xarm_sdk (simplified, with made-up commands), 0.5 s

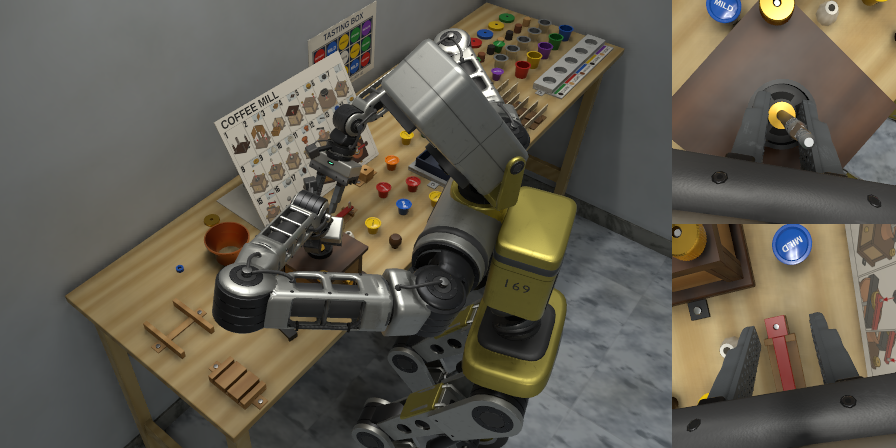R 414 -142 81, 12 43 -89, 96 -26 0, 42. L 349 13 120, 12 -44 -89, -97 -26 0, 24. Base. Camera -89 894 1140, 30 -65 -70, -91 -41 0
right.set_servo_cartesian([413.6, -142.3, 80.8, -180.0, -26.7, 74.7])
right.set_gripper_position(323)
left.set_servo_cartesian([349.2, 12.7, 119.5, -179.8, -26.9, -75.0])
left.set_gripper_position(182)
base.move(0.0, 0.0, 0.0)

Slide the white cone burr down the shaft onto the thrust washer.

right.set_servo_cartesian([339.2, -149.2, 59.0, -179.7, -27.1, 74.6])
left.set_servo_cartesian([349.1, 12.6, 119.6, -179.7, -26.9, -75.1])
left.set_gripper_position(193)
